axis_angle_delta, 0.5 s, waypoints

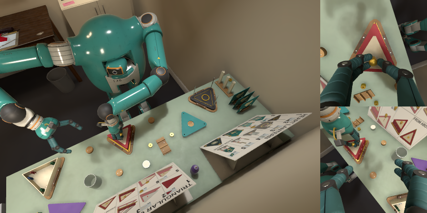R 398 -345 211, 38 44 -82, 76 -65 1, 97, tips 0 -57 145, 12 56 147, -12 57 146. L 412 -158 77, 1 -1 -100, -86 51 -1, 11, tips 0 16 145, 12 -11 146, -12 -14 147. Base. Camera 831 -95 886, -49 22 -85, 48 88 -5

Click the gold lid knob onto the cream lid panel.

right position: 0.0 0.0 0.0; gripper: 9.7; thumb: 0.0 0.0 0.0; index: 0.0 0.0 0.0; middle: 0.0 0.0 0.0
left position: 0.0 0.0 -0.2; rotation: 0.63 0.78 0.04 0.1; gripper: 3.2; thumb: 0.0 0.9 0.0; index: 0.0 -1.3 0.0; middle: 0.0 -1.1 0.0
base: 0.0 0.0 0.0
